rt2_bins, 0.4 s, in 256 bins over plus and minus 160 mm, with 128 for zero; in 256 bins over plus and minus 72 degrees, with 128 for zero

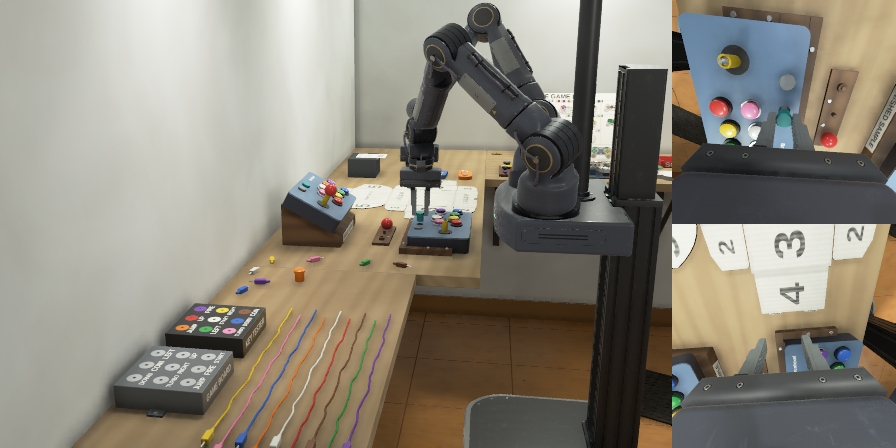R 399 -260 117, 0 0 -100, -100 0 0, 50. L 380 -74 84, 0 0 -100, 100 -1 0, 22. Base. Camera 220 1979 640, 18 -94 -28, -98 -19 -2

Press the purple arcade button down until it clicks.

0 128 128 128 128 128 128 140 128 128 118 128 128 128 255 128 128 128
